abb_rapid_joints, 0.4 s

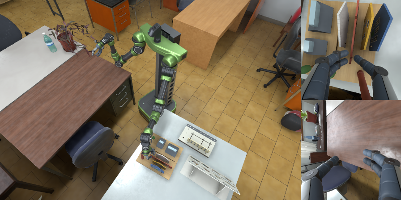R joints 52 38 139 60 -95 161, 483 -469 1157, 70 -9 -71, -69 -32 -65, 59, tips 0 -39 145, 12 38 146, -12 38 146. L joints 31 51 59 -11 -73 163, 655 646 860, -23 28 -93, 92 39 -11, 13, tips 0 16 146, 12 -14 147, -12 -14 147. Torso joints 459. Base. Camera 926 970 2386, -35 -42 -84, -76 65 -1
T_ROB_R: MoveAbsJ [52.4,38.2,138.7,60.3,-95.4,160.6], vmax, fine, tool0;
T_ROB_R: g_MoveTo 59.5;
T_ROB_R: Set_thumb [0.0,-38.9,145.0];
T_ROB_R: Set_index [11.5,37.7,146.4];
T_ROB_R: Set_middle [-11.5,37.7,146.4];
T_ROB_L: MoveAbsJ [30.9,51.3,58.8,-11.1,-73.0,163.2], vmax, fine, tool0;
T_ROB_L: g_MoveTo 12.8;
T_ROB_L: Set_thumb [0.0,15.7,145.5];
T_ROB_L: Set_index [11.5,-14.3,146.8];
T_ROB_L: Set_middle [-11.5,-14.3,146.7];
Set_torso [459.1];
Set_base [0.0,0.0,0.0];

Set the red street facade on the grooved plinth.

T_ROB_R: g_MoveTo 60.0;
T_ROB_R: Set_thumb [0.0,-39.2,145.0];
T_ROB_R: Set_index [11.5,37.6,146.5];
T_ROB_R: Set_middle [-11.5,37.6,146.5];
T_ROB_L: MoveAbsJ [31.7,49.7,56.2,-10.1,-68.7,163.0], vmax, fine, tool0;
T_ROB_L: g_MoveTo 12.6;
T_ROB_L: Set_thumb [0.0,15.6,146.1];
T_ROB_L: Set_index [11.5,-14.3,146.9];
T_ROB_L: Set_middle [-11.5,-14.0,146.8];
Set_base [-0.1,0.2,0.0];
